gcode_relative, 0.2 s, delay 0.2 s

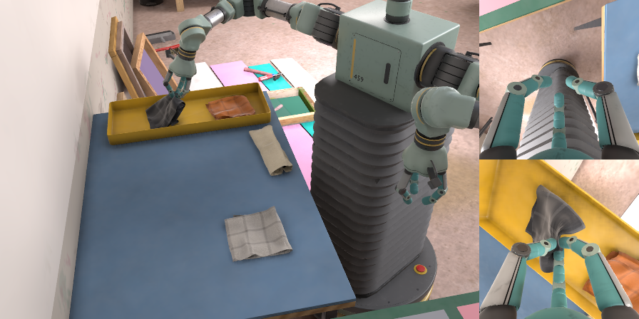R 415 -583 89, 30 -17 -94, -85 40 -34, 3, tips 0 -13 146, 10 2 147, -6 3 146. L 342 334 191, 0 0 -100, 97 -24 0, 27, tips 0 21 146, 18 -11 147, -19 -11 147. Base. Camera 1131 741 961, -46 -63 -62, -78 62 -5

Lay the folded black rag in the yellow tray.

T1 G91 G1 X-10.0 Y6.2 Z-8.5 A0.0 B0.0 C0.0 S6.4
T2 G91 G1 X0.0 Y0.0 Z0.0 A0.0 B0.0 C0.0 S26.9
